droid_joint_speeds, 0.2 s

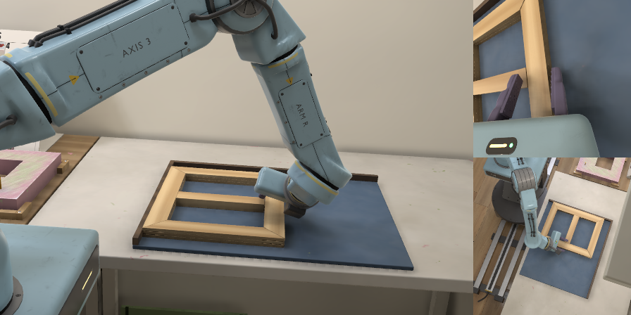R joints -39 60 -5 94 -70 -59 -110, 476 466 32, -16 78 -61, 96 -1 -28, 46. Torso joints 542. Camera 393 -577 483, -2 94 -33, 100 4 5

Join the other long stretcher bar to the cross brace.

[-0.03, 0.01, 0.02, -0.01, 0.03, 0.04, -0.02, 0.37, 0.000]
